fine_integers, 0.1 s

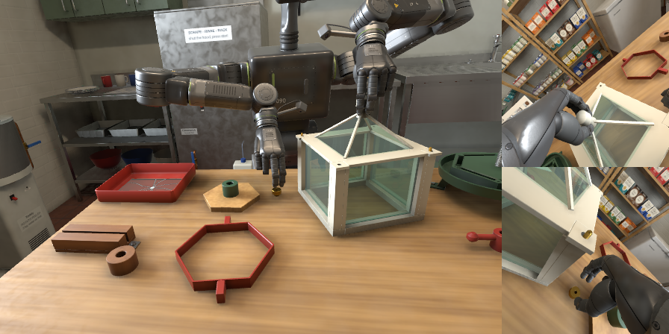R 449 -109 55, 0 0 -100, 100 -1 0, 38, tips 15 20 124, 24 73 125, 6 73 125, -10 40 66, -22 39 60. L 528 81 246, 6 -2 -100, -96 26 -7, 9, tips 15 -33 124, 23 -58 125, 5 -55 122, -11 -43 56, -22 -42 51. Base. Camera 1163 -196 399, -92 3 -39, 6 100 -7
44944,-10853,5521,-22260,-22148,-16,3802,1495,2021,12450,2380,7330,12519,619,7318,12527,-984,4039,6599,-2151,3877,5952,52765,8103,24612,-18869,24584,-811,857,1452,-3286,12364,2323,-5796,12458,524,-5490,12213,-1056,-4268,5609,-2208,-4191,5094,0,0,0

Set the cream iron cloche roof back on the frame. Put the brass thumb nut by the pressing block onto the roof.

44930,-10848,5538,-22265,-22149,-17,3808,1511,2041,12399,2377,7327,12540,615,7302,12558,-988,4048,6568,-2149,3920,5935,52773,8154,24414,-18895,24606,-832,0,1452,-3585,12264,2284,-5542,12357,524,-5438,12162,-1077,-4291,5579,-2154,-4148,5122,-10,0,0
